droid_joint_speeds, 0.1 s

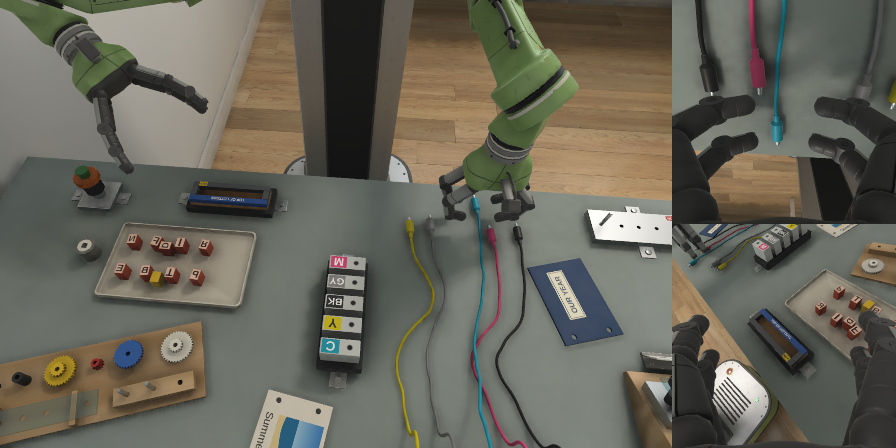R joints 64 -46 88 56 115 -147 66, 362 -333 151, 54 62 -57, 65 -74 -18, 126, tips 18 -74 147, 18 74 147, -18 74 147, -18 -74 147. L joints -5 -30 82 44 39 -117 128, 458 165 28, 0 0 -100, -10 -99 0, 45, tips 18 31 131, 18 -30 131, -18 -30 131, -18 30 131. Torso joints 722. Base. Camera 859 -98 625, -55 3 -84, 7 100 -1

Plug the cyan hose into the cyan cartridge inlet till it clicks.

[0.00, -0.01, 0.00, 0.00, 0.00, 0.00, 0.00, 0.00, 0.000, 0.000, 0.000, 0.000, 0.000, 0.000, 0.000, 0.000, 0.000, 0.000, 0.000, 0.000, 0.01, -0.03, -0.06, -0.02, -0.08, 0.14, 0.18, 0.69, 0.000, -0.059, 0.000, 0.000, 0.053, -0.001, 0.000, 0.053, -0.001, 0.000, -0.053, -0.001, 0.000, 0.000, 0.000, 0.00]
